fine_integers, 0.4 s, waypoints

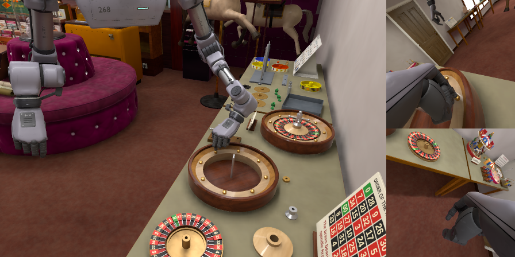R 242 -332 230, -32 -20 -93, 94 4 -33, 10, tips 15 29 124, 22 64 126, 5 44 74, -11 40 66, -27 38 59. L 251 283 71, 4 -15 -99, -26 95 -16, 0, tips 21 -44 80, 20 -47 125, 5 -43 74, -11 -40 67, -27 -38 59. Base. Camera 996 -174 686, -78 36 -51, 41 91 2
24198,-33221,23001,-20408,-21911,5668,982,1524,2903,12444,2195,6401,12612,500,4369,7391,-1131,4009,6565,-2709,3781,5941,25129,28266,7057,-4075,30877,-2424,0,2096,-4415,8042,2043,-4746,12463,500,-4337,7448,-1127,-3981,6661,-2704,-3759,5949,0,0,0

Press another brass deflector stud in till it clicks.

24199,-33205,22967,-20406,-21910,5668,982,1524,2904,12444,2195,6401,12612,500,4369,7391,-1131,4009,6565,-2709,3781,5941,26112,30574,9601,-5502,30580,-2374,0,2061,-4379,7999,2039,-4847,12487,500,-4336,7438,-1114,-3982,6651,-2696,-3766,5924,-4,3,-2
